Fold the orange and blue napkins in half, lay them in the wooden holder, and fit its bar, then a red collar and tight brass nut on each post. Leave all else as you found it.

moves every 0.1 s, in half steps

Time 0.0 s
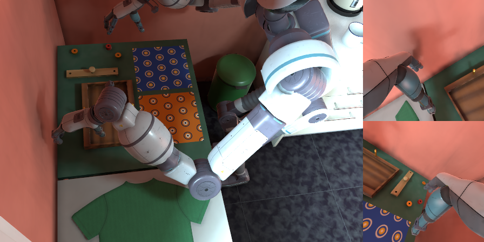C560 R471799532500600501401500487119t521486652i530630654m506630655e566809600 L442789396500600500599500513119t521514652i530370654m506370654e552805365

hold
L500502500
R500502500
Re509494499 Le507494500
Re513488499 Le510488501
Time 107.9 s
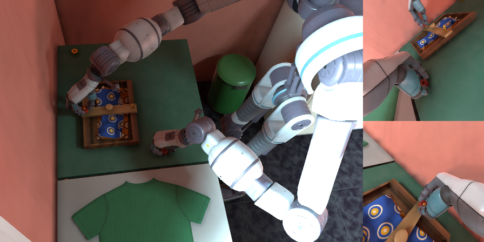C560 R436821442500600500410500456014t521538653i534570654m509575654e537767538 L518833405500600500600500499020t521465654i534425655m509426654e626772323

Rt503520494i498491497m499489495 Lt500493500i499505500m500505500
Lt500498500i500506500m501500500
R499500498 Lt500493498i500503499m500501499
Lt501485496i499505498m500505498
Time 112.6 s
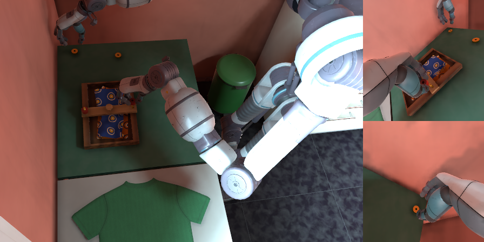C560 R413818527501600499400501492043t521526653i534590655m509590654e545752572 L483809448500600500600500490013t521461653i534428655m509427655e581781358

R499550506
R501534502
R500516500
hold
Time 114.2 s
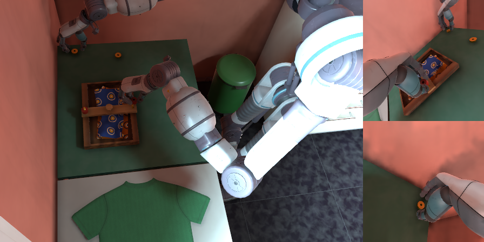C560 R413829528500600500400500492043t521526653i534590655m509590654e546756568 L485812451500600500600500490013t521461653i534428655m508428655e582783360

R498528501 L495510496
R502526499t500502500i500498500m500499500 L493512497
R500516500t500506500i500494500m500495500 L493510497
L496508498
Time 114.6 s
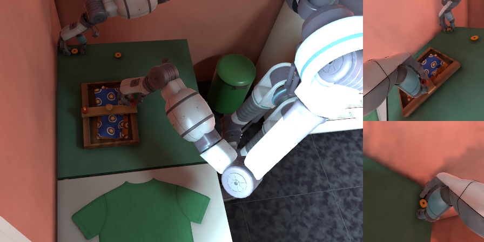C560 R413833528500600500400500492037t521529653i534586655m509587654e545757566 L484814450500600500600500490013t521461653i534428655m508428655e582783360

R500500500t500506500i500494500m500495500 L496508498
Rt500505500i500494500m500495500 L497508499
Rt500505500i500494500m500495500 L498506501
Rt500505500i500494500m500495500 L500506500
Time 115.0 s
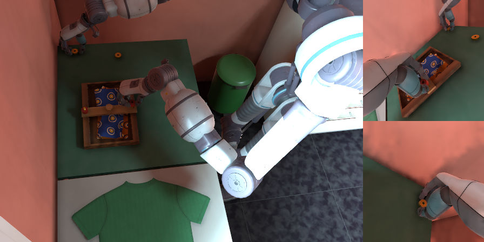C560 R413833528500600500400500492025t521534654i534579655m509580654e545757566 L483816450500600500600500490013t521461653i534428655m508428655e583783360

Rt500505500i500494500m500495500 L500506500
Rt500506499i500494499m500495500 L500504500
Rt500505499i499498499m500499500 L501502502
Rt501512497i499495498m500497498
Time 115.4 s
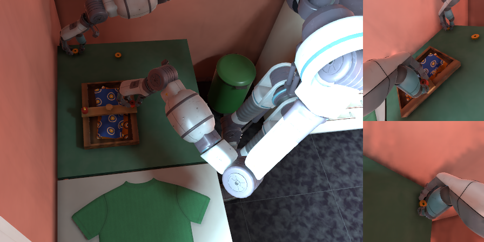C560 R413833528500600500400500492021t521535654i534576655m509578655e545757566 L483816450500600500600500490013t521461653i534428655m508428655e583783360

Rt502519495i498492498m499494497
Rt502520494i498491497m499492496
Rt502520494i498490497m499491497 L500502500500502500500
Rt501513497i499492498m500493498 L500504500500506500500m500511494
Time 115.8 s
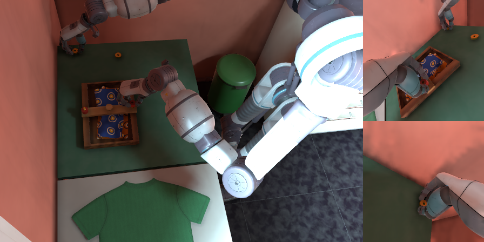C560 R413833528500600500400500492018t521538653i533575655m509578654e545757566 L483817450500600500599500489013t521461653i534428655m508428655e583783360

L499506498500512500500e494490480
Ri499493498 L501508497500520500500
Rt501514496 L499508498500526500500
L500506500502530499500
